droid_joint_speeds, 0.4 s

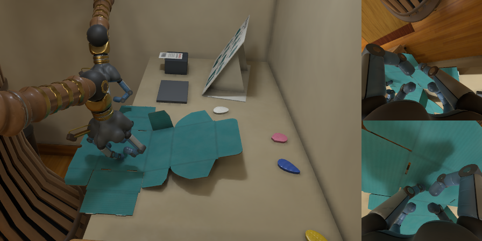R joints 72 62 -132 124 36 -63 4, 449 -189 18, 18 18 -97, 38 90 23, 13, tips 0 2 177, 34 0 132, 0 34 132, -34 0 132. L joints 63 64 -140 129 31 -54 15, 366 86 26, 11 -36 -93, -25 89 -37, 14, tips 0 0 178, 34 0 132, 0 -34 132, -34 0 132. Torso joints 454. Base. Camera 602 -1043 689, 4 85 -53, 100 -2 3

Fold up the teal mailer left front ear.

[0.00, 0.00, 0.00, 0.01, 0.00, -0.01, 0.01, 0.83, 0.000, 0.008, -0.002, 0.000, 0.000, 0.000, 0.000, 0.000, 0.000, 0.000, 0.000, 0.000, -0.12, -0.16, 0.05, -0.12, -0.07, -0.03, 0.04, 0.93, 0.000, 0.000, 0.000, 0.000, 0.000, 0.000, 0.000, 0.000, 0.000, 0.000, 0.000, 0.000, -0.003, 0.000, 0.000, 0.000]
